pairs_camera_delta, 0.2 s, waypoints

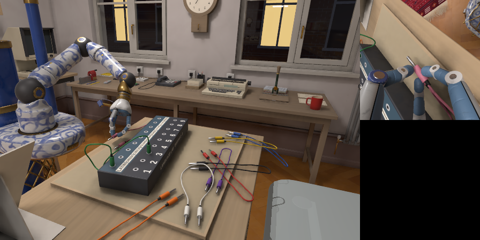R -269 55 997, -13 94 -32, 24 35 91, 16, tips 0 -21 146, 12 4 145, -13 5 146. Base. Camera 478, 1 -93 -36

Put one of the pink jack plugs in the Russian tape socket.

position x=+12 y=-33 z=-18 rotation rx=+1.4 ry=+8.9 rz=-9.2 grip=-15 thumb thumb_x=+0 thumb_y=+0 thumb_z=+0 index index_x=-10 index_y=+0 index_z=-5 middle middle_x=+10 middle_y=-2 middle_z=-4
